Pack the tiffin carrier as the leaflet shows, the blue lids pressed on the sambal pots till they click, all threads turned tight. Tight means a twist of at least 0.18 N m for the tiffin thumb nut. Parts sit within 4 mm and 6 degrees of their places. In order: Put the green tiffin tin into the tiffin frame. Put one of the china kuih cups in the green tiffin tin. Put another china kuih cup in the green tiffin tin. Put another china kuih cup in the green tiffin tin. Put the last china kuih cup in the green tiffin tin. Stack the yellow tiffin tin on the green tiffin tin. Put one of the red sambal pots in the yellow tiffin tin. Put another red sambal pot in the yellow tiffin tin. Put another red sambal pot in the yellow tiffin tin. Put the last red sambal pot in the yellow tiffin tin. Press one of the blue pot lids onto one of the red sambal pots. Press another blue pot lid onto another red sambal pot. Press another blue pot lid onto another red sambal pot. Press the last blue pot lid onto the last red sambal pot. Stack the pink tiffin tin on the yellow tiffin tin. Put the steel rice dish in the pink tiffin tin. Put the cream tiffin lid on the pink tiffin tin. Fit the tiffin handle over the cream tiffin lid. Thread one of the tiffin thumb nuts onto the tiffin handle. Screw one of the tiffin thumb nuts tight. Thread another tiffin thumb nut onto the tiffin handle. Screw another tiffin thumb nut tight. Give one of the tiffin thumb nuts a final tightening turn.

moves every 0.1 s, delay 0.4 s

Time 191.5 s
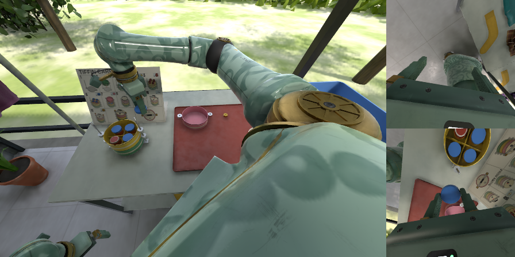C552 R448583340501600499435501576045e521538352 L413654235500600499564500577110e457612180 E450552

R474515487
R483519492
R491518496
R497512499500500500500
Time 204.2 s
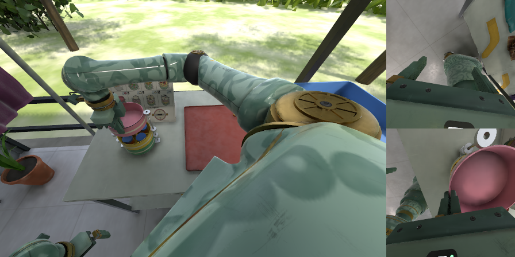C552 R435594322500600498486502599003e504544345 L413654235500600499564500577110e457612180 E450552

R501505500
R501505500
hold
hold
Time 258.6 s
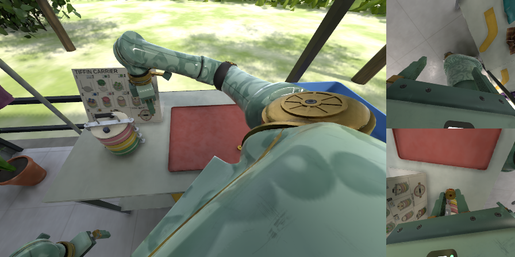C552 R459588344500600499541499409024e529554351 L413654235500600499564500577110e457612180 E450552

hold
R501499500
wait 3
B504503500
B510509500
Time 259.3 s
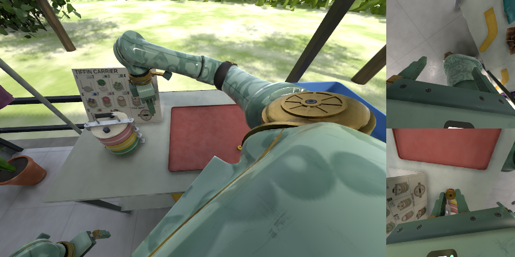C552 R460588344500600499541499409024e529554351 L413654235500600499564500577110e457612180 E450552

B516515500
R497500499 B521519500
B523521500
B524522499
B523521499
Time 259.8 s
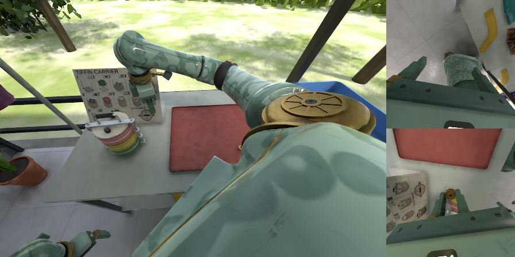C552 R459588344499600499541499409024e528554351 L412654235500600499564501577110e456612180 E450552

B519517500
B513512500
B507506500
hold
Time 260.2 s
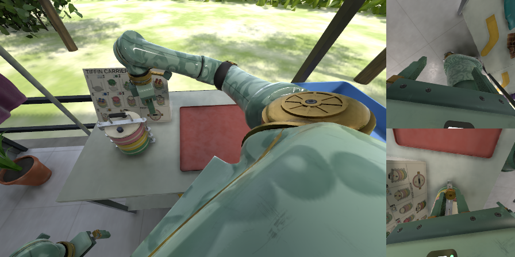C552 R460588344500600499541499409024e529554351 L413654235500600499564500577110e457612180 E450552

hold
hold
hold
R495504497
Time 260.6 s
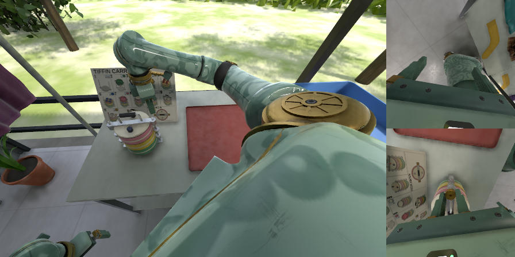C552 R460588344500600499541499409024e529554351 L413654235501600499564500577110e457612180 E450552

R491509495
R493512496
R497512498501500500500
R500510499
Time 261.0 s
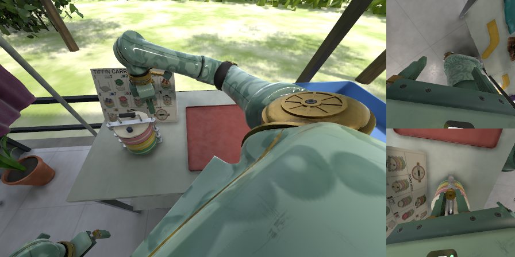C552 R460588344500600499541499409024e529554351 L413654235500600499564500577110e457612180 E450552

R501508499500499500500
R501506500500492500500
R502505501500484500500
R501505500500481500500
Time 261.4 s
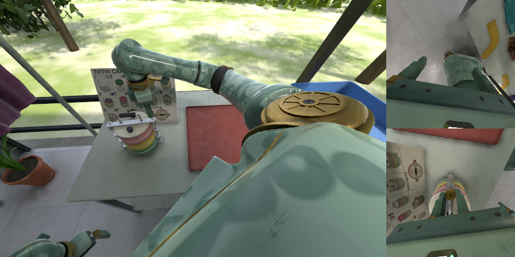C552 R457592343500600499541499409024e527557350 L413654235500600499564500577110e457612180 E450552

R501503500500482499500
R501502500500489499500
hold
hold
